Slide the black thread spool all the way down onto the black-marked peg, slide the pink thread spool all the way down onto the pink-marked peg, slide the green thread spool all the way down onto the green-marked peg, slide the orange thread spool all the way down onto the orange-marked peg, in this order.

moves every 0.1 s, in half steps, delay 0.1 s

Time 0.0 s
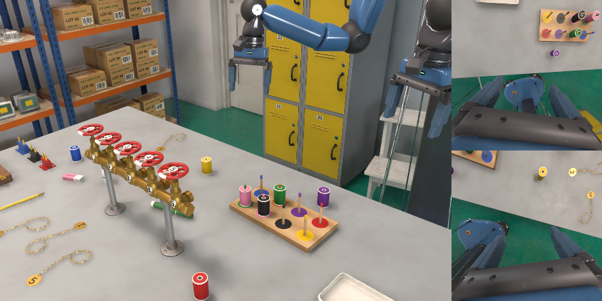C528 R513602539492599487404496529094e593568557 L592590443488599502444491582094e665558479

hold
B502498500
B507494500
B514488500
B521483500
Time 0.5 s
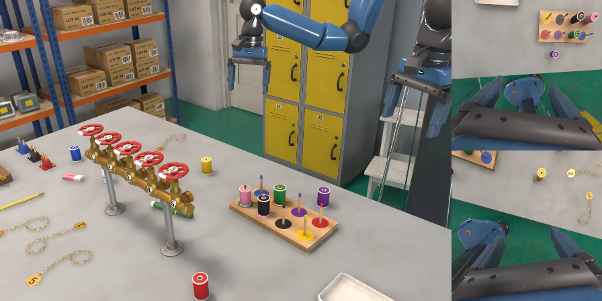C528 R510601538491599487404495529094e589568556 L589589443487599502444491582094e661558478

B526478500
B530475500
B532474500
B532474500
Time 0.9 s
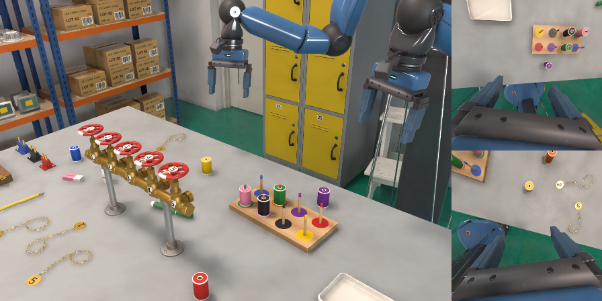C528 R492602532492599487404496529094e573568551 L572590437488599502444491582094e645558473

B529475500
B526478500
B521482500
L504498502 B516487500
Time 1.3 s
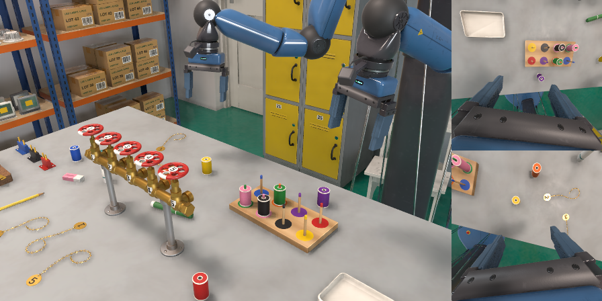C528 R478602528492599488404496529094e558568547 L557590433488599502444491582094e631558468

B509493500
hold
hold
hold
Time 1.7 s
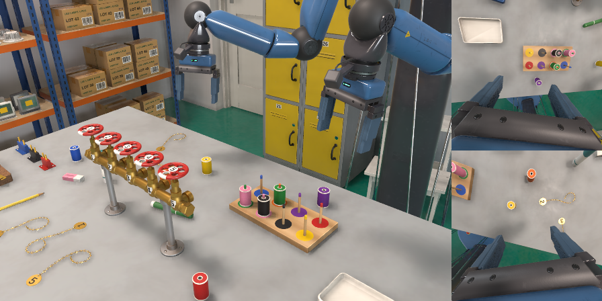C528 R475602527492599488404496529094e555568546 L555590432488599502444491582094e628558467

hold
hold
hold
hold
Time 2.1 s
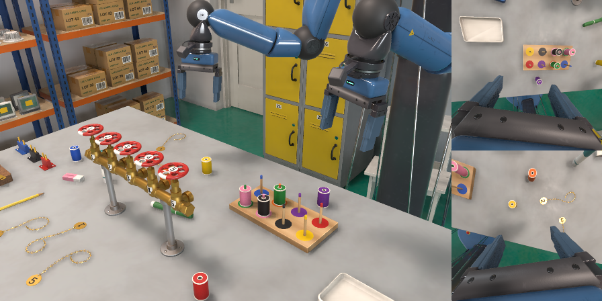C528 R475602527492599487404496529094e555568546 L555590432488599502444491582094e628558467

hold
hold
R514502478497500501460 L507490490497494507500
R525508452496500500460 L510484478493486517500
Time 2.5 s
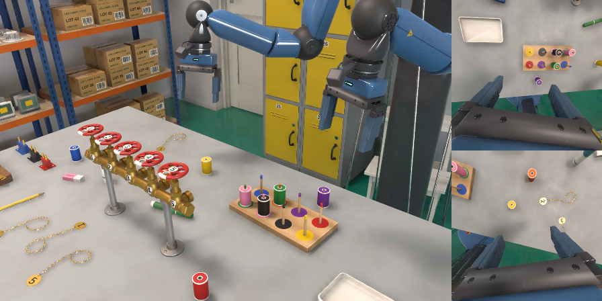C528 R476602525492599487404496529094e556569545 L555589431486599501442491581094e629558467

R537512431493500501460 L511482470491482520500
R545516413491500500500 L513482466491482520500
R548516405490500502500 L513480466490482522500
R550516406490502502462 L512478468490482522500
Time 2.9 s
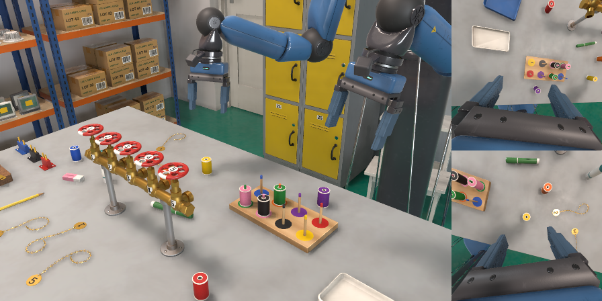C528 R485606507491598481404496529067e563570543 L558585424471595491433486573094e636562469

R549516408489502500500 L510480472491482520500
R549516408489500500500 L509484475493486517500
R550518406490500502500 L504490486496492509500
R548520405490500502500
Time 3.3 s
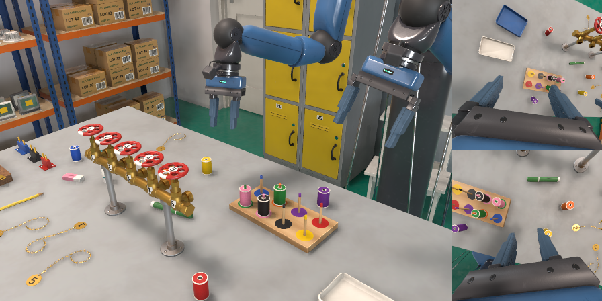C528 R496609486489596475405497530044e568571542 L559581419461590483428481567094e641564470

R547522407488500502500 L501500498
R547524407488500502500
R546528409489500500500
R545534411489500500500
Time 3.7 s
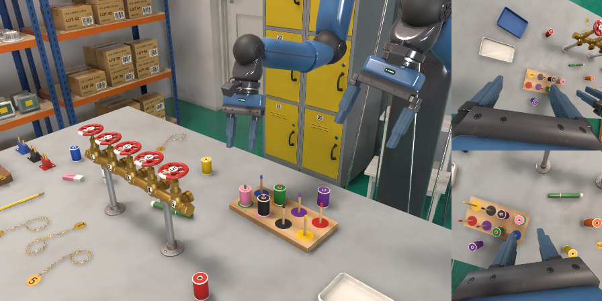C528 R506615466489594468405499530044e570571540 L560581419461590483428481567094e641564470

R544542414488500502500
R541550422490500502500
R530552441493500501500
R519546460
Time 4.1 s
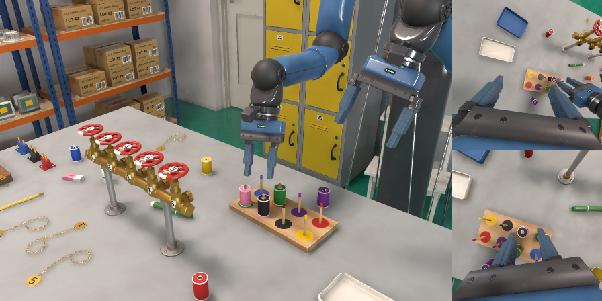C528 R515626449488592462405500531044e570570535 L560581419461590483428481567094e641564470

R509528480
hold
hold
hold
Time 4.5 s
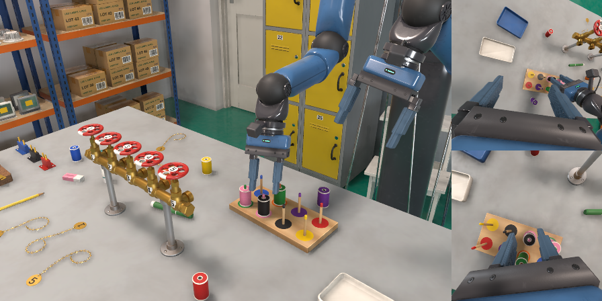C528 R516629446488592462405500531044e569570534 L559581419461590483428481567094e641564470

hold
hold
R498516499
R497534501
R497548501
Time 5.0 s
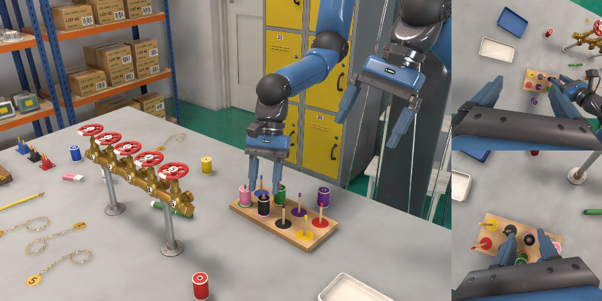C528 R516632446488592462405500531044e569570534 L560581419461590483428481567094e641564470

R497552501
R499542502
R502528501
R502514501
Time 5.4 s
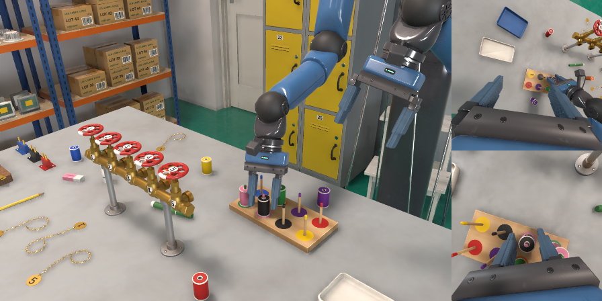C528 R515642446488592462405500531044e568569532 L559581419461590483428481567094e641564470

hold
hold
R500500500500500500476
R500500500
hold
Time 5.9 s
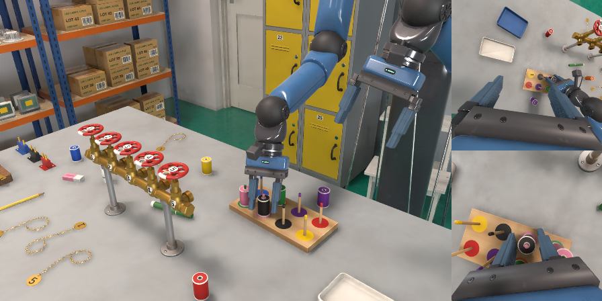C528 R516643446488592462405500531044e568569532 L560581419461590483428481567094e641564470

hold
hold
hold
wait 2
R500488500
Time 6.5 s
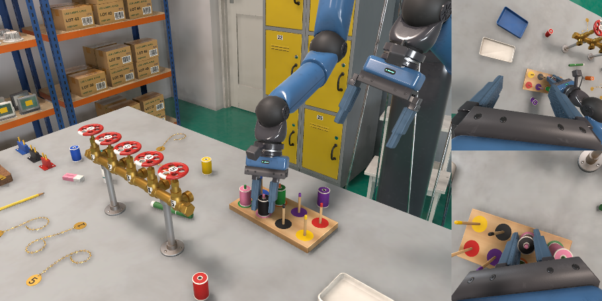C528 R516643446488592462405500531029e568569532 L560581419461590483428481567094e641564470

R500474500
R500460500
R500452500
R502446501
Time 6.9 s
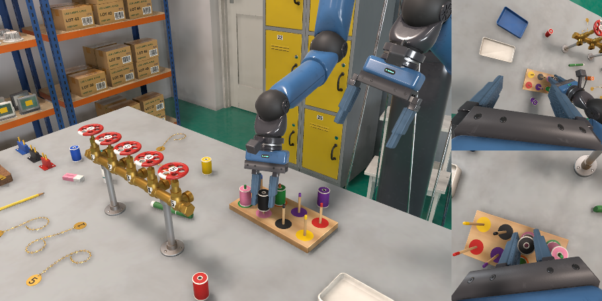C528 R516636446487591462405500531029e569570533 L560581419461590483428481567094e641564470

R503446497
R520456480500494500500
R538470462500488500500
R547490453500488500500
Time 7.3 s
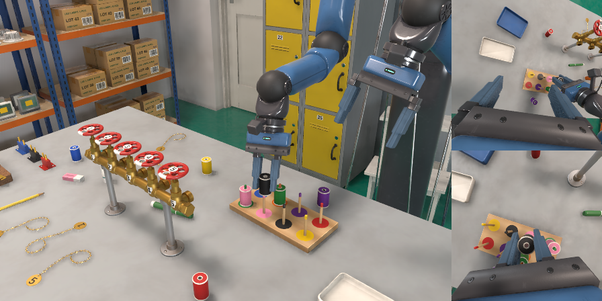C528 R519626444488591461404500528029e569570532 L560581419461590483428481567094e641564470

R547508453500488500500
R530514472
R510510491
R502506501
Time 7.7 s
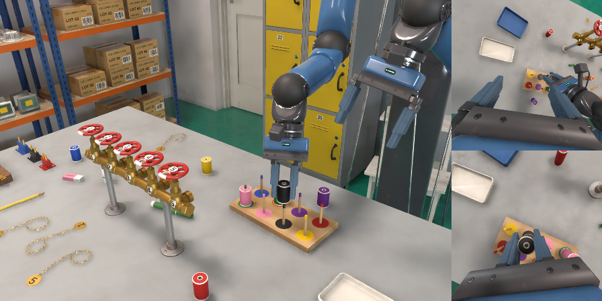C528 R526627435491592461402499521029e569569529 L560581418461590483428481567094e641564470

R499502502498498499500
hold
hold
R502504501
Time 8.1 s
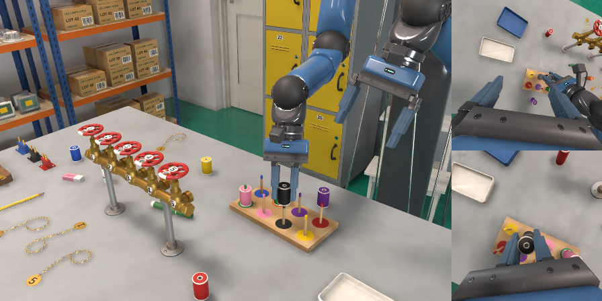C528 R526628436492591460402500520029e569569529 L559581419461590483428481567094e641564470

R502506501
R502508501
R502508501
R500506500
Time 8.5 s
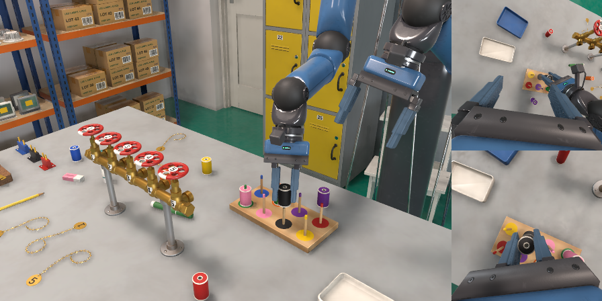C528 R527629436492591460402500520029e569569529 L560581419461590483428481567094e641564470

hold
R500500500
hold
hold
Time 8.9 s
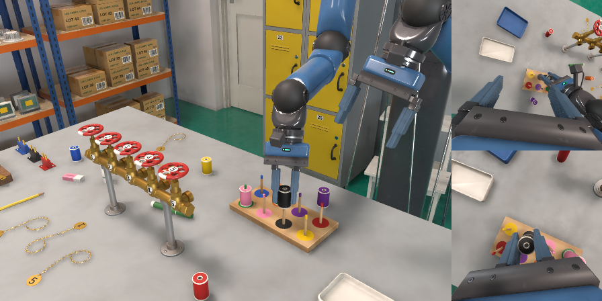C528 R527630436492591460402500520029e569569529 L560581419461590483428481567094e641564470

hold
R500516500
R500534500
R502546501
R502548501
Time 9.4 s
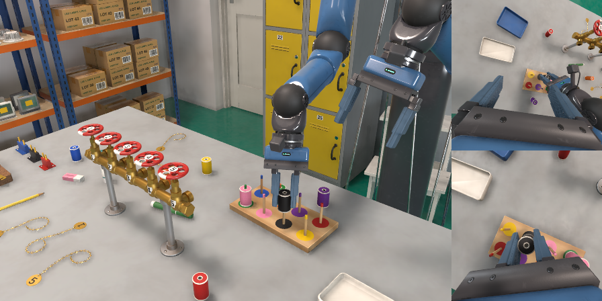C528 R527635436492591460402500520029e569569528 L560581419461590483428481567094e641564470

R500540500
R500526500
R499512502
hold
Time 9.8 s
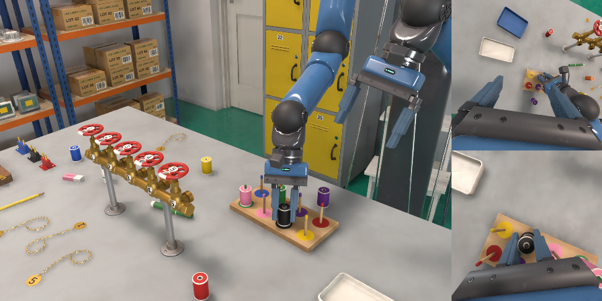C528 R527643436492591460402500520029e568568527 L560581419461590483428481567094e641564470

hold
hold
R500500500500500500511
hold
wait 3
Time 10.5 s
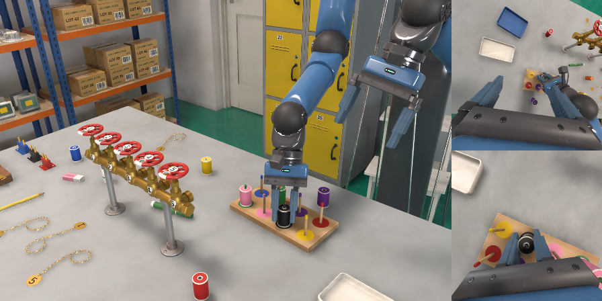C528 R527643436492591460402500520029e568568527 L560581419461590483428481567094e641564470

hold
hold
hold
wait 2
R500484500500500500504
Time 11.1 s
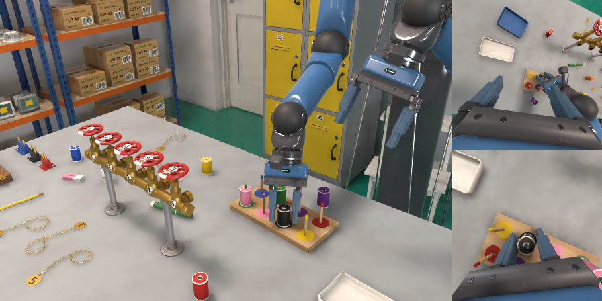C528 R527643436492591460402500520040e568568527 L560581419461590483428481567094e641564470

R500464500
R500444500
R498432504500502500500
R487440516500504500500
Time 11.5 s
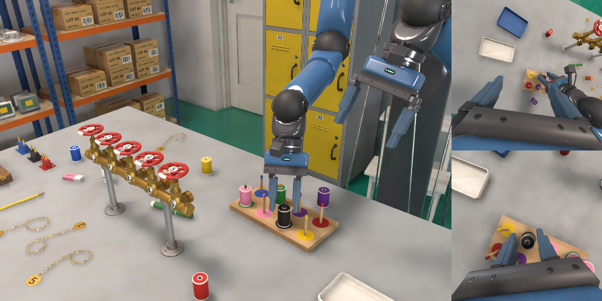C528 R526632436491591460402500521044e569569529 L560581419461590483428481567094e641564470

R471460531503506499500
R454478545501510498500
R442492558500512500500
R437502564500514500500
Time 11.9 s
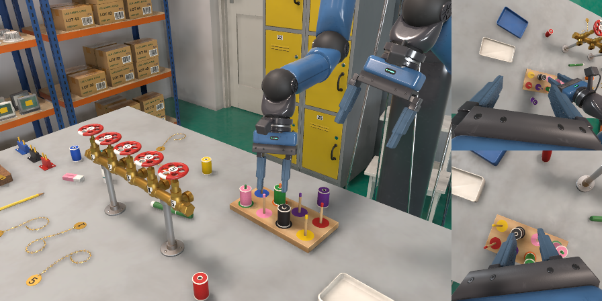C528 R517626446489591461404500528044e569570534 L560581419461590483428481567094e641564470

R439506561500514500500
R452514549502510501500
R467516536502506501500
R481512518
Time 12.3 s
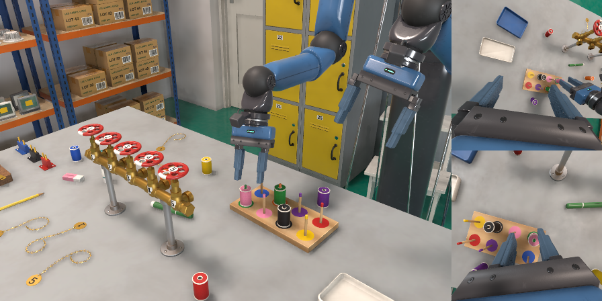C528 R506628457486592462406500535044e569570537 L560581419461590483428481567094e641564470

R494504504499502502500
hold
hold
hold
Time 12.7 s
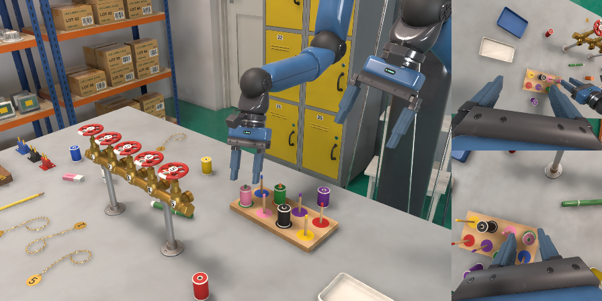C528 R506629457485591462407500536044e569570538 L560581419461590483428481567094e641564470

hold
R499516502
R497536501
R498550499
R498554499
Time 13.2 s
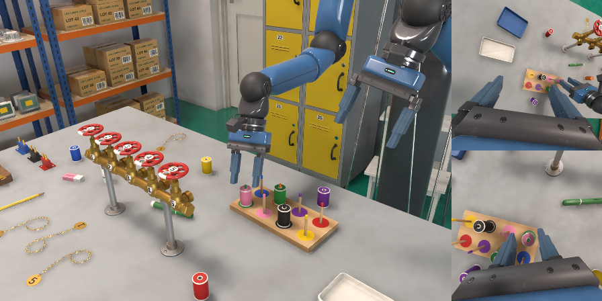C528 R505634457485591462407500536044e568570537 L560581419461590483428481567094e641564470

R500544500
R501528503
R502512501
R500502500
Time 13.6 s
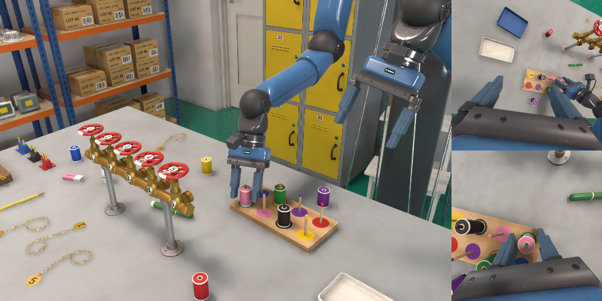C528 R505643457485591462407500536044e567570536 L559581419461590483428481567094e641564470

hold
R500500500500500500476
hold
hold
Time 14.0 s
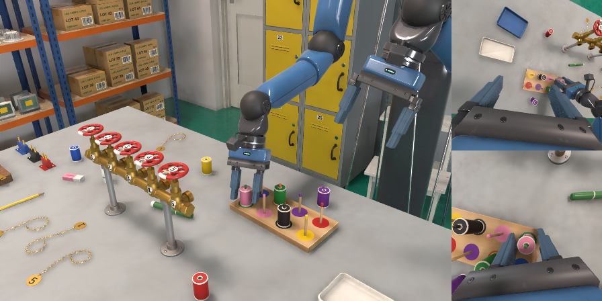C528 R505643457485591462407500536041e567570536 L560581419461590483428481567094e641564470

hold
hold
hold
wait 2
R500488500
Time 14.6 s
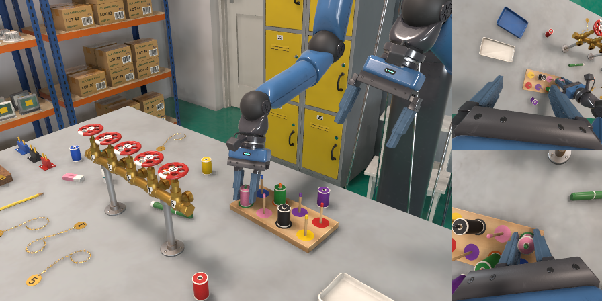C528 R505643457485591462407500536029e567570536 L560581419461590483428481567094e641564470

R499474502
R501462503
R502452501
R500446500
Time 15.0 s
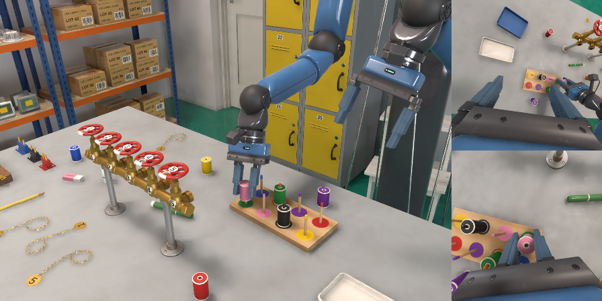C528 R505637457485591462407500536029e569570537 L560581419461590483428481567094e641564470

R501446498
R509458489
R520470478
R534484467
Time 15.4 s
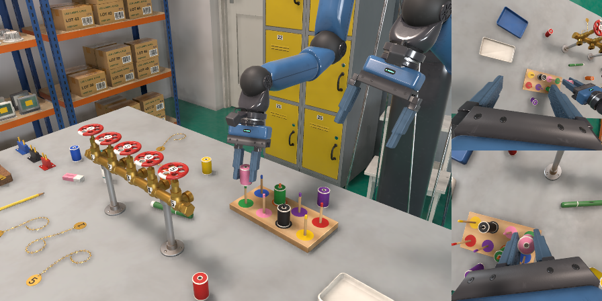C528 R507626456485591462407500536029e569570537 L560581419461590483428481567094e641564470

R544496458
R538506462
R527512473
R515514487
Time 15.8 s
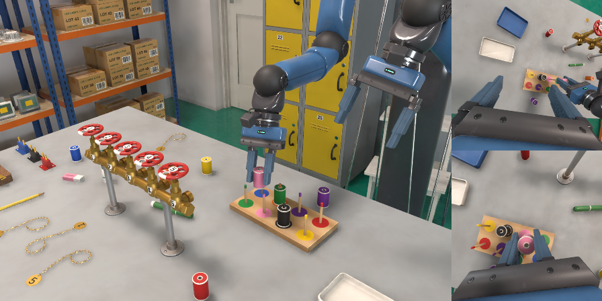C528 R515626448485591462407500536029e570570535 L560581419461590483428481567094e641564470

R506512496
hold
hold
hold
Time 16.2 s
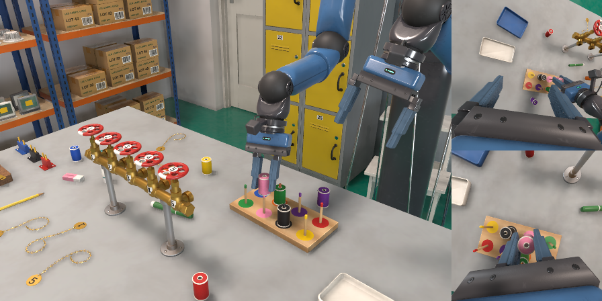C528 R516628447485591462407500536029e570570535 L559581419461590483428481567094e641564470

R499502502
R499506502
R501510503
R501512503
R500522500
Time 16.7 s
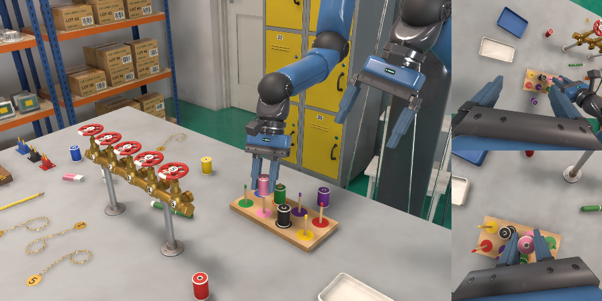C528 R516630447485591462407500536029e570570535 L560581419461590483428481567094e641564470

R502538501
R500546500
R500548500
R500538500500500500500
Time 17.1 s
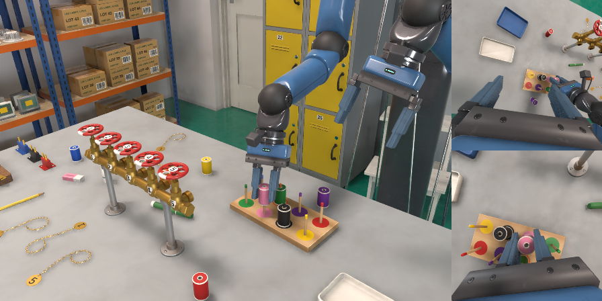C528 R516638447485591462407500536029e569570533 L560581419461590483428481567094e641564470

R500526500
hold
R500502500
hold
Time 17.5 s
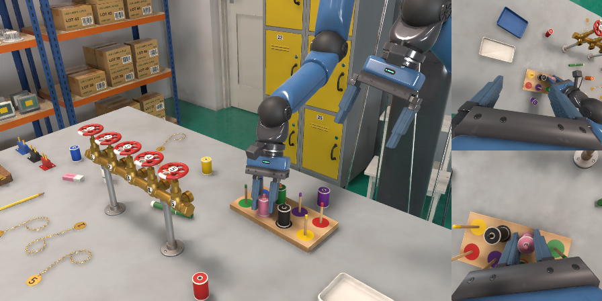C528 R516643447485591462407500536029e568570533 L560581419461590483428481567094e641564470

hold
R502500501500500500511
hold
hold
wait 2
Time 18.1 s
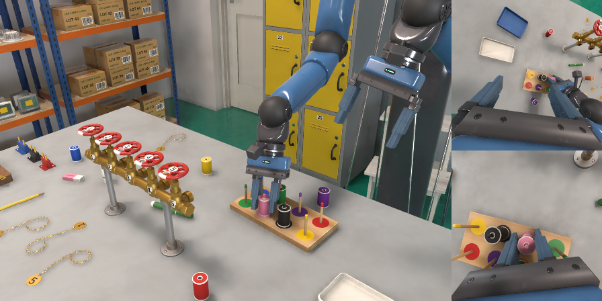C528 R516643447485591462407500536040e569570533 L560581419461590483428481567094e641564470

hold
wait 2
R500484500500500500504
R500464500
R500442500
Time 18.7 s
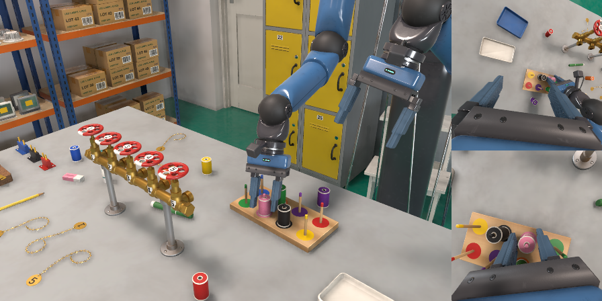C528 R516639447485591462407500536040e569570534 L559581419461590483428481567094e641564470

R501430503
R509444510500498500500
R522468520503496499500
R538486534503496499500
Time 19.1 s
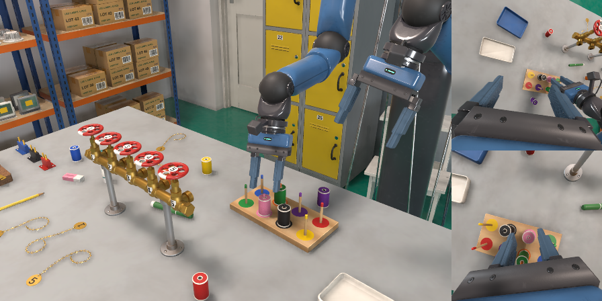C528 R518628449486592463406500534044e572571537 L560581419461590483428481567094e641564470

R545496542500494500500
R540506537
R529512528501496498500
R515510515
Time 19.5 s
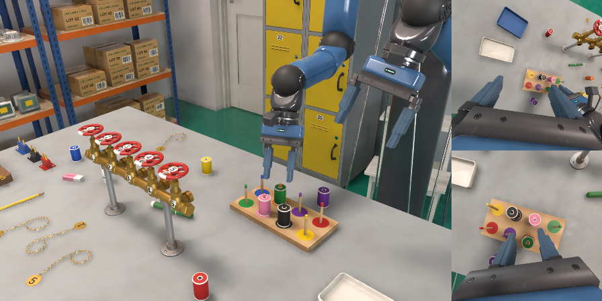C528 R527629457488592462405500531044e578572546 L560581419461590483428481567094e641564470

hold
hold
hold
R500516500
